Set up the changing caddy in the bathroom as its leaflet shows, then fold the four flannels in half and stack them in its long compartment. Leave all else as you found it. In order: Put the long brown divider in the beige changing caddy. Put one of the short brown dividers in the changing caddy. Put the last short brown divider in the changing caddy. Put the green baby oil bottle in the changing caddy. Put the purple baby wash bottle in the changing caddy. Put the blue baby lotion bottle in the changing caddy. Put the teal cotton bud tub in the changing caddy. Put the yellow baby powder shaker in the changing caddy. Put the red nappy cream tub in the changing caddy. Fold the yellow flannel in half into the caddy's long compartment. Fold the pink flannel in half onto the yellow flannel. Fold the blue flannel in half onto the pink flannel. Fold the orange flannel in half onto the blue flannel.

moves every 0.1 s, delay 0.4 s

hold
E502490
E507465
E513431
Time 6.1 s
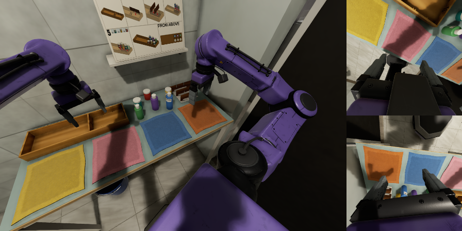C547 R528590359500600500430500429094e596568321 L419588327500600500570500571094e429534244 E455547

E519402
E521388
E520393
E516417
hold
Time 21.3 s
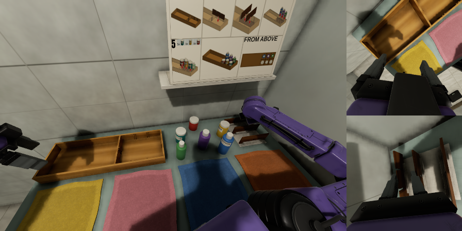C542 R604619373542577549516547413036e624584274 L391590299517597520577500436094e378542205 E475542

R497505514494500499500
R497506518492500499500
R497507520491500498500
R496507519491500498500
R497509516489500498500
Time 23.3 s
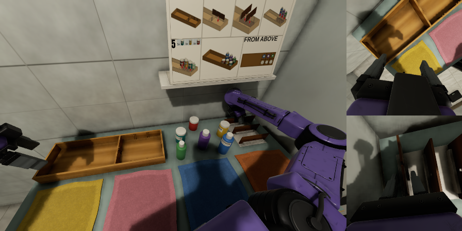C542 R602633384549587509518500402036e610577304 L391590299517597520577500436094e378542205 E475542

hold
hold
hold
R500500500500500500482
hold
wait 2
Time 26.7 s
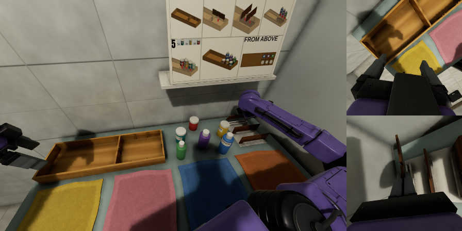C542 R606618379542577547516545412009e622583280 L391590299517597520577500436094e378542205 E475542

R491465472504500501500
R479465475503501501500
R468470478502501500500
R457478482501500500500
R450487485
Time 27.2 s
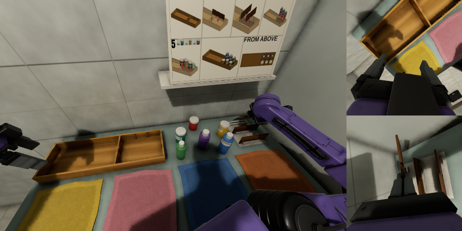C542 R606606365540572556515555418009e625588265 L391590299517597520577500436094e378542205 E475542

R445493487500500500500
R443497489
R441499490
R441500490
R441500490
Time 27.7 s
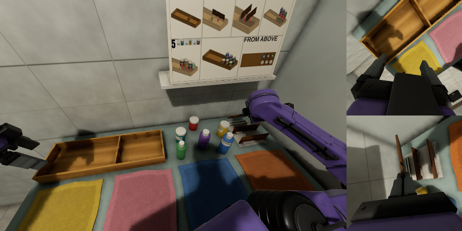C542 R587596357540571558514558420009e624584272 L391590299517597520577500436094e378542205 E475542

R442500490
R445500491
R450500491
R451500491
R449499490e460458533
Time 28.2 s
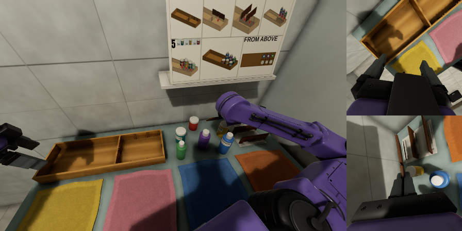C542 R560596352541571558515557419009e616575295 L391590299517597520577500436094e378542205 E475542

R446500490499500500500e453451529
R444501490498500500500e447448523
R443502491497500500500e443452518
R443504491496500501500e441460513
R444505491495499501500e442473511
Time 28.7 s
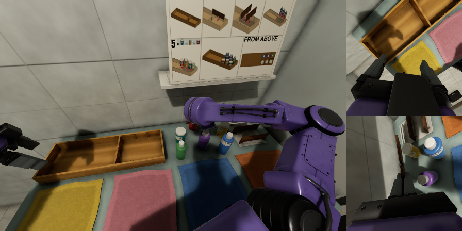C542 R536596347541571557515557419009e597560314 L391590299516597520577500436094e378542205 E475542

R444507492493499500500e443484511
R445508492492499500500e444493510
R445509493491499500500e445500509
R446510493490499500500e447505506
R447511493489499499500e448508504
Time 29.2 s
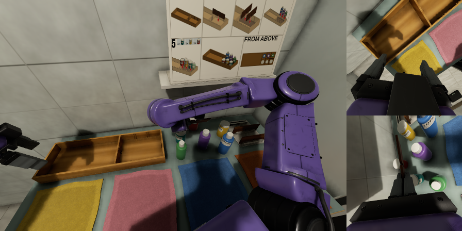C542 R510597343542574553515552416009e569542320 L391590299517597520577500436094e378542205 E475542

R448511493489499499500e449511501
R449511494489499500500e452513499
R452511494489499500500e454515497
R455512494489500500500e457516495
R459513494489500499500e460519494
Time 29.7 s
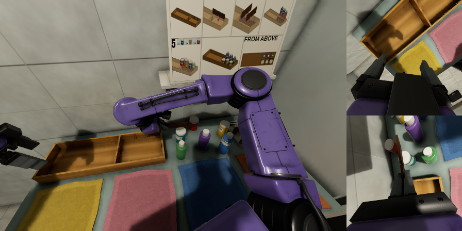C542 R485601340545579541517538409009e543543322 L391590299517597520577500436094e378542205 E475542

R463516494488499499500
R470519495487499499500
R482524495485499499500e478517495
R491525496485499499500
R497521498488499499500
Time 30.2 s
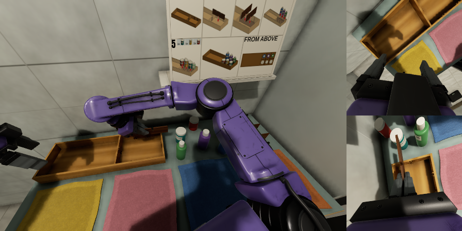C542 R465607337547584527517521404009e523550319 L391590299517597520577500436094e378542205 E475542

R499514498492500499500
R500507499496500500500
hold
hold
R500501500
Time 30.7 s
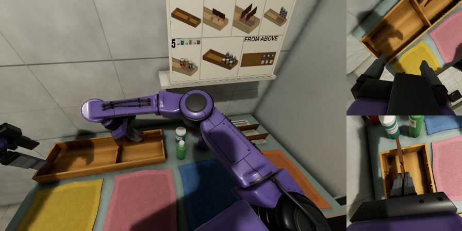C542 R460616335549586510518501402009e515557317 L391590299517597520577500436094e378542205 E475542

R500503500
R499506500
R499507499
R499506499
R500505499
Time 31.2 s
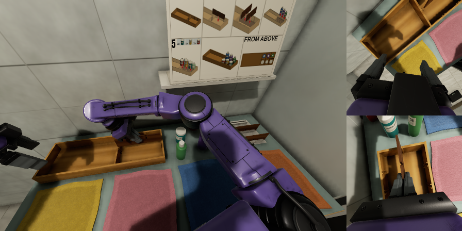C542 R460618335549587509518500402009e515558318 L391590299517597520577500436094e378542205 E475542

R500503500
hold
hold
hold
R500501500
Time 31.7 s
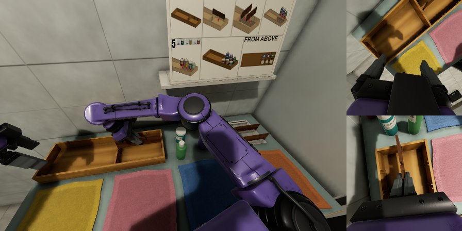C542 R460620335549587509518500402009e515560318 L391590299517597520577500436094e378542205 E475542

R500502500
R501504500
R501506500
R501509499 L500500500
R500510499
R500510500
R500511500
R500512500
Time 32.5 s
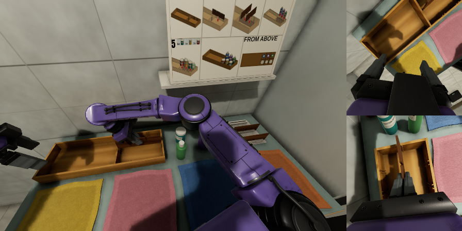C542 R460622335548587509518500402009e515561319 L391590299517597520577500436094e378542205 E475542

R500512500
R500516500e499511502
R500518500e499512502
R501518500e498512502
R501519500e500511502
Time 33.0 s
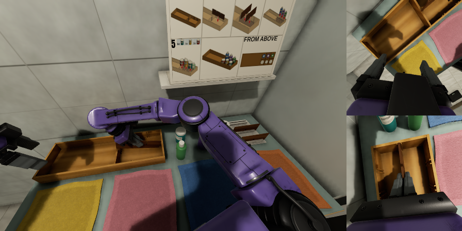C542 R459625336548587510518501402008e514563319 L391590299516597520577500436094e378542205 E475542

R501516500e499510502
R501516500
R502517500
R502517501
hold
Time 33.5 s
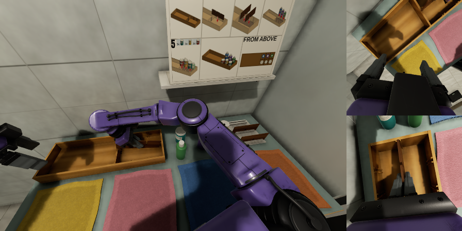C542 R459628336547587510518501402009e514566320 L391590300517597520577500436094e378542205 E475542

hold
hold
R503514501
R503511501
R502506500499500496500
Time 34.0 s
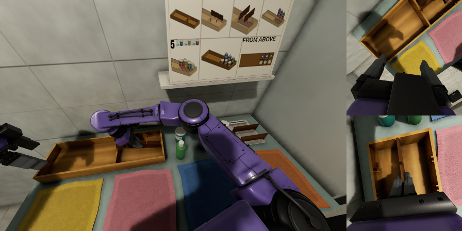C542 R458629336545589509518501402009e515566321 L390590300516597520577500436094e377542206 E475542

R502502500500500497500
R502497500500500496500
R502492500501500495500
R502489500501501493500
R502488501501501493500
R502489501501500493500
R503490501502500493500
